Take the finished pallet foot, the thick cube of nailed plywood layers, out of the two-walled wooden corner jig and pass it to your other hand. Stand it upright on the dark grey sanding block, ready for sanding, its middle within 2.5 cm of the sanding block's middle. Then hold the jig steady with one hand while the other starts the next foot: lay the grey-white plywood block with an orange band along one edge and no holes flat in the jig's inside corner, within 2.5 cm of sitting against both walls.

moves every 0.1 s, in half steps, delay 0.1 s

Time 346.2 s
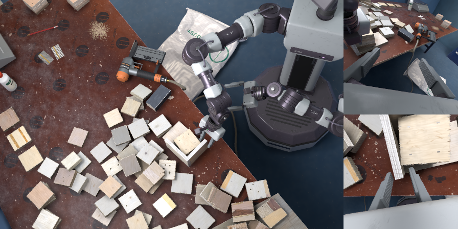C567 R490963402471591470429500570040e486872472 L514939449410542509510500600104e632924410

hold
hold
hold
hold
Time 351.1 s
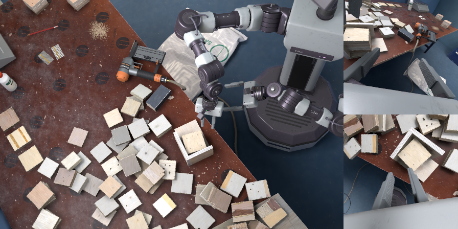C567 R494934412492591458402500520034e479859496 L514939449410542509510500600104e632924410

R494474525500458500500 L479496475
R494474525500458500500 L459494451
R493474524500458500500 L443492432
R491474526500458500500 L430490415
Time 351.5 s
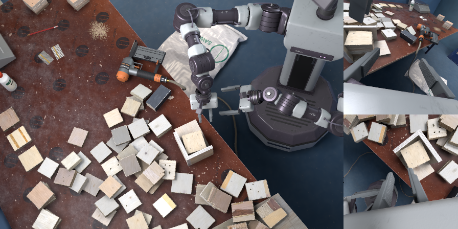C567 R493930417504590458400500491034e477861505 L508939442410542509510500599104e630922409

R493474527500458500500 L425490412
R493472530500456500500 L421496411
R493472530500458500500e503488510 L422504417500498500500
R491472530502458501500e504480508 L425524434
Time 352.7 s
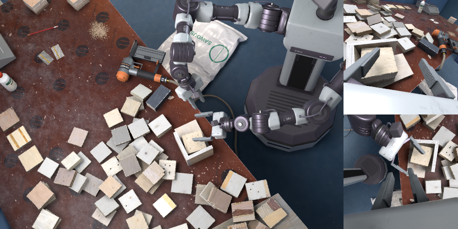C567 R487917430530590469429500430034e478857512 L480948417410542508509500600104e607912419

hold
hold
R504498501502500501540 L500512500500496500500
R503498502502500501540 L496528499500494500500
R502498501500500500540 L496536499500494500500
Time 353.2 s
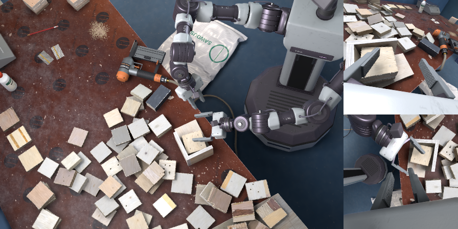C567 R487917430530591470429500430039e478857512 L479950417410542507508500600104e607913420

R502498501500500500540 L499532502
R503498502500500500540 L502524511500496500500
R504498501500500500540 L506520522
R502500501500500500535 L507520532
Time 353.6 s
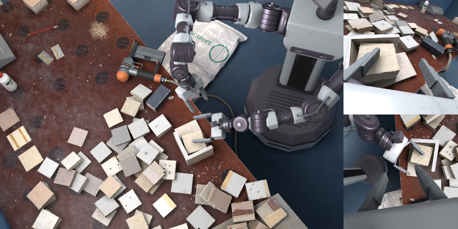C567 R488917431530591470429500430074e478857511 L478954418409541504505501600104e606916422

R500500500 L508518537
L507518542
L507516542506502495500
L507506535
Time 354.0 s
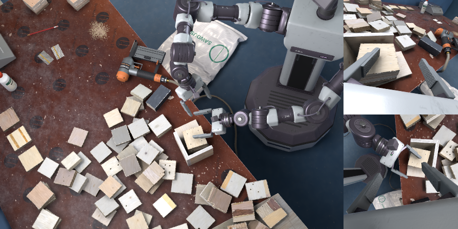C567 R488917430530591470429500430104e478857511 L479954423408540502504503600104e607919423

L507496525
L508486506506494495500
L512480487505486496500
L515484472503476500500
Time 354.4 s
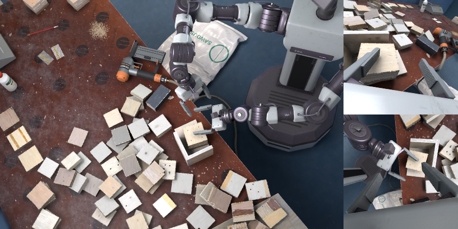C567 R487917430530591470429501430104e478857511 L479953426409542501502501600104e608919422

L520494462502470501500
L520502462500466500500
L521504464500468500500
L517502473500474500500
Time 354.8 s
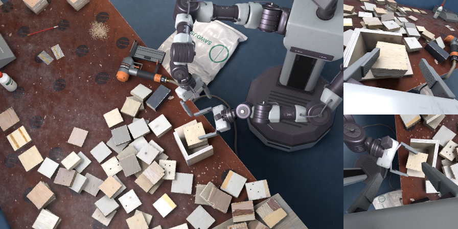C567 R488917430530591470429500430104e478857511 L483952419411542483482500598104e610922422

L514502478500480500500e500514510
Le497510510
L505498496
hold
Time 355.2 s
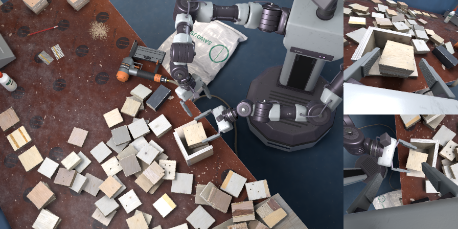C567 R487917430530591470429500430104e478857511 L484953415413542474471500596104e611925423

hold
hold
L501512498500498500500
L499528494
L496542495
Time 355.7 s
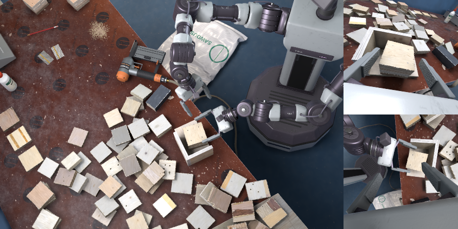C567 R487917430530591470429500430104e478857511 L484953415413542473471500596104e611925423

L494546498
L494546501
L494540501
L498524499
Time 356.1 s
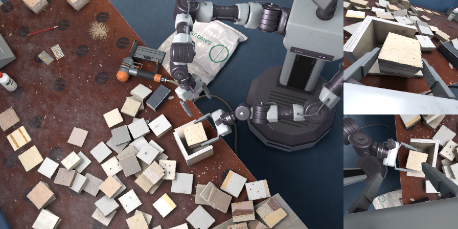C567 R487917430530591470429500430104e478857511 L483962414414542473470500595104e610927426

hold
hold
hold
L503498502500500500466
hold
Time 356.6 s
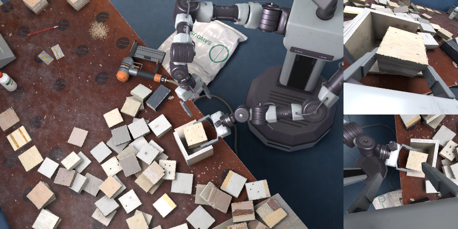C567 R487917430530591470429500430104e478857511 L482966414414542473470500595104e609928428

hold
hold
hold
hold
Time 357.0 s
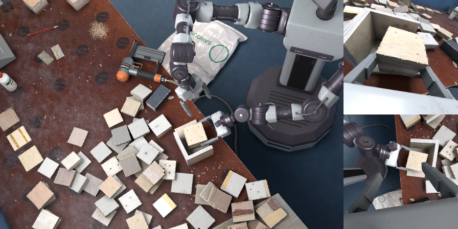C567 R487917430530591470429500430104e478857511 L482966414414542473470500595092e609928428

R508498499 L502488501
R520498497 L502472501
R536498491 L507450500499506502500
R551496487 L515430503500516503500
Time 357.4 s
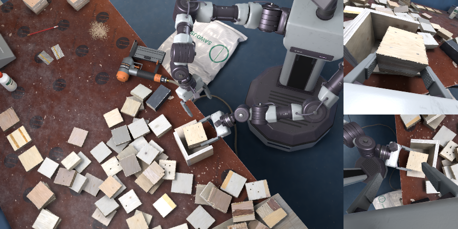C567 R488917430530591470429501430104e478857511 L482965414414543473470500595091e609927427

R555496485 L524430500500526503500
R548496488 L529444504499534502500
R533498492 L532462503499540502500
L534468504499542502500
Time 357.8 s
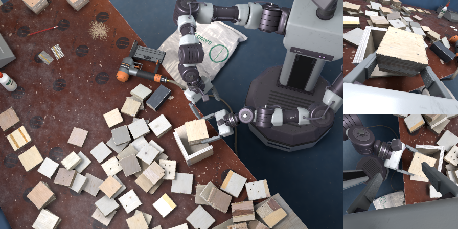C567 R498917427530591470429500430104e478856509 L486953414411543486485500599091e614922419

L534470504500542500500
L535470506500542500500
R503498502 L535470506502542501500
L539472504500540503500
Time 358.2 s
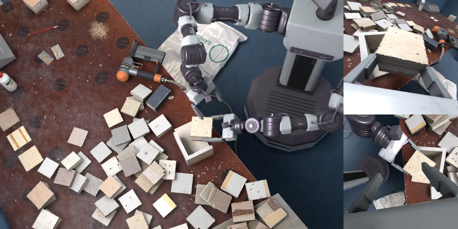C567 R499917426530591470429500430104e478856509 L492948415411543512513500599091e619914411

L539472504500540503500
L539472504499540502500
L540470502500542500500
L540470502500542500500
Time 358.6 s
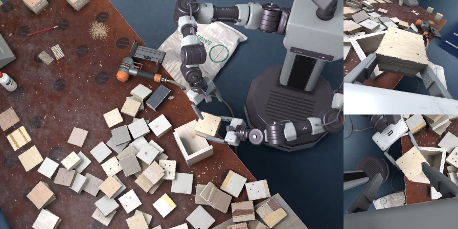C567 R499917426530591470429500430104e478856509 L499944416417543536539500592091e620906407

L540470502502540501500
L539472504500536503500
L535474503500532503500
L527480500499524502500
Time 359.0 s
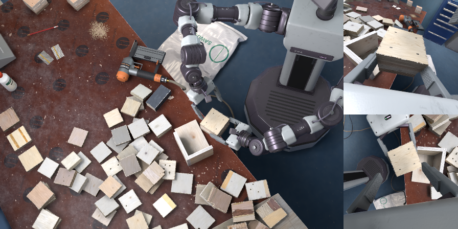C567 R499917427530591470429500430104e478856509 L506939416430542557563499578091e613894409

L517484500499514502500
L510492503
hold
L506496502502500501500
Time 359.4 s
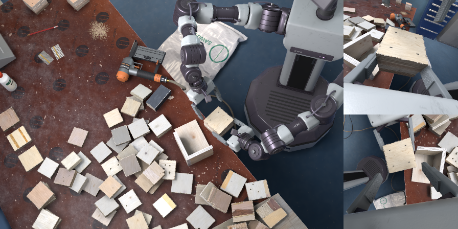C567 R499917427530591470429500430104e478856509 L509937416436543564571500570091e608890412

hold
hold
R507512497
R514528490
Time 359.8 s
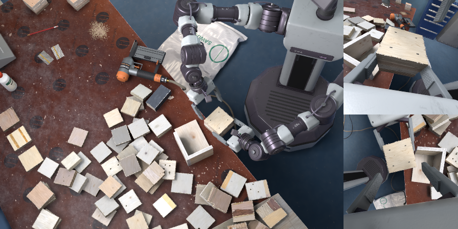C567 R499917427530591470429500430104e478856509 L509937415437542565571500570091e608890412

R519546484 L505496503
R523554482
R523558482e498514479
R522556484
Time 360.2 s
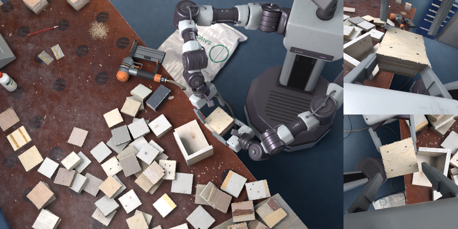C567 R502925424530591470429501430104e478859506 L509937415436542565571500570091e608890412

R519548487
R515538489
R510520493
R507506497
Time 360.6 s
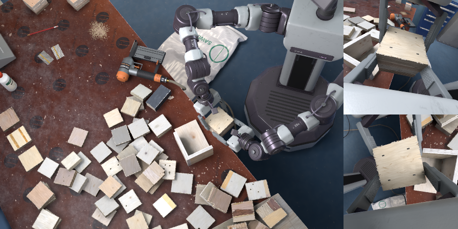C567 R505935420530591470429501430104e477862503 L509937415436542565571500570091e608890412

R504498501
hold
hold
R502498501500500500466
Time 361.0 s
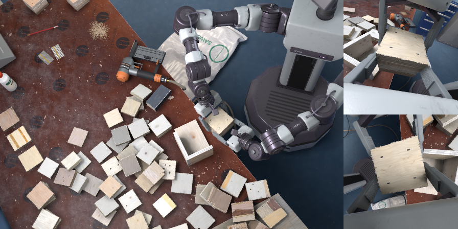C567 R506936420530591470429500430104e477862502 L509937416436542565571500570091e608890412

hold
hold
hold
hold
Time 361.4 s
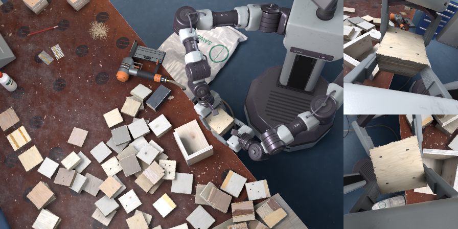C567 R505937420530591470429500430092e477862502 L509937416437542565571500570091e608890412

hold
hold
hold
L505498503500500500512
hold
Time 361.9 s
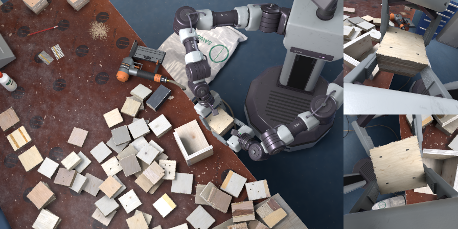C567 R505937420530591470429500430092e477862502 L510937416437542565571500570091e608890412

L505498503
hold
R497494508 L511494498
R486494520 L521486488
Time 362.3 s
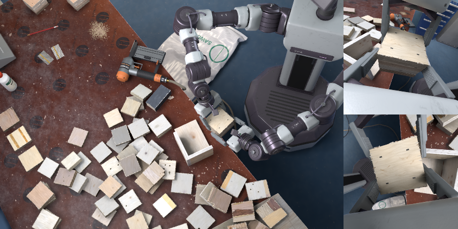C567 R505937420530591470429501430092e477862502 L509936415437542565572500570104e608889412

R467496536497506500500 L538476471500496500500
R447498550497516500500 L557468455500492500500
R436502555500526500500 L558478460500484497500
R434504551500536500500 L543498481501472496500
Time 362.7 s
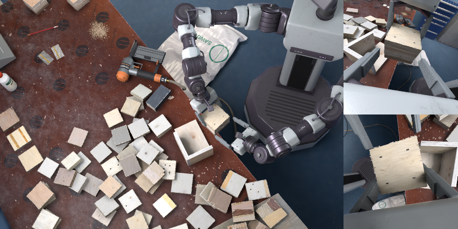C567 R499937426528590468426500433092e476865510 L515933410435542563570500572104e615887407

R436504545500540500500 L526516504499462494500
R435504542500542500500 L520522510499458494500
R438504542500542500500 L516522512497458493500
R441506541500542500500 L516522512499458494500
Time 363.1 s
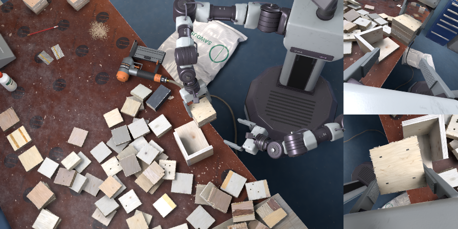C567 R486938435520590462411500454092e475872522 L521935408424545547552498585104e635897399

R441506541500542500500 L515522510499458494500e551560505
R441504541500542500500 L519524508499458494500e539556508
R441502541499544502500 L519524508497458493500
R441502541499542502500 L520524510497458493500
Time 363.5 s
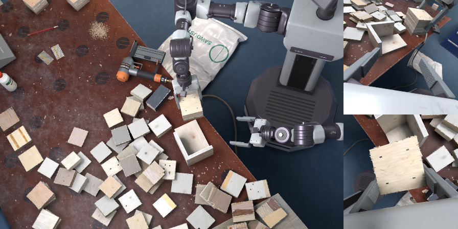C567 R474940442509591458402501481092e476877531 L524940410416549524526497597104e646909399

R441504541500542500500 L520522510499458494500
R441504541500542500500 L521524508499456494500
R441504544500542500500 L521524508499458494500
R441504544499542502500 L523524509497458493500
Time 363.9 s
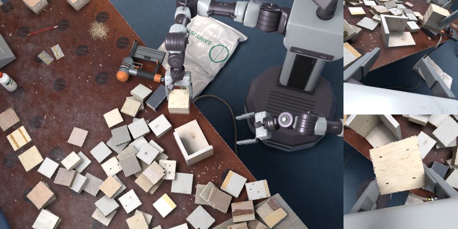C567 R462942450496591458400501510092e477882538 L527944411415553499497497600104e649916401

R440504546499542502500 L523524509497458493500
R440504546500542500500 L523524509497460493500
R437504546500542500500 L521520508499466494500
R440506546500542500500 L517514507500474497500
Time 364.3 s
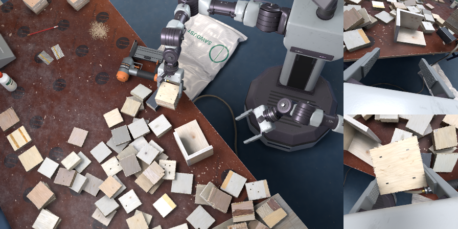C567 R449943459485591461407501538092e479885543 L532950413421556475469499595104e646920403

R444518544500538503500 L512508504498484499500
R453536538500532503500
R467548528499522502500
R485546514
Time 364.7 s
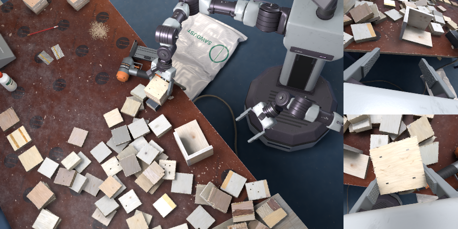C567 R438948467475591466420500560092e480887545 L534952414426557465457500591104e642922405

R498534506
R504514501
R504500501
hold
